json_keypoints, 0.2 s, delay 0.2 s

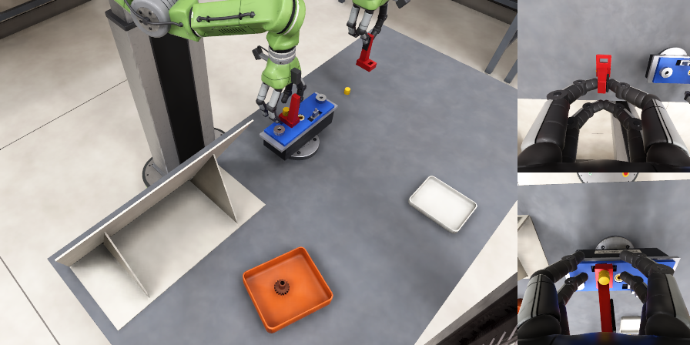R 466 -34 127, 5 0 -100, -1 100 0, 51, tips 19 -35 147, 18 31 147, -18 34 147, -18 -34 147. L 494 237 222, 0 1 -100, 1 -100 -1, 9, tips 18 11 145, 18 -14 146, -18 -4 145, -18 4 145. Base. Camera 949 -594 828, -43 43 -80, 70 71 1
{"right": {"points": [460.2, -34.5, 246.5, 466.7, -69.8, 126.7, 465.8, 0.9, 126.7], "thumb": [18.7, -35.3, 147.4], "index": [18.4, 31.3, 147.3], "middle": [-18.4, 33.7, 146.9], "ring": [-18.4, -33.9, 146.8]}, "left": {"points": [494.1, 235.9, 341.6, 494.3, 222.0, 221.6, 494.0, 251.2, 221.7], "thumb": [18.3, 11.5, 145.1], "index": [18.4, -13.7, 145.7], "middle": [-18.4, -4.4, 144.9], "ring": [-18.4, 4.5, 144.9]}, "base": [0.0, 0.0, 0.000]}

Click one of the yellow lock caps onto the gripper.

{"right": {"points": [458.2, -34.1, 278.1, 464.8, -83.4, 158.2, 463.6, 15.3, 158.2], "thumb": [18.7, -47.7, 146.4], "index": [18.4, 46.6, 146.5], "middle": [-18.4, 48.1, 146.7], "ring": [-18.4, -48.3, 146.6]}, "left": {"points": [493.7, 218.9, 340.5, 493.8, 209.5, 220.5, 493.5, 229.5, 220.6], "thumb": [18.4, -19.5, 126.0], "index": [17.4, 33.3, 108.7], "middle": [-18.4, 38.1, 107.6], "ring": [-18.4, -38.1, 107.6]}, "base": [0.0, -0.1, 0.000]}
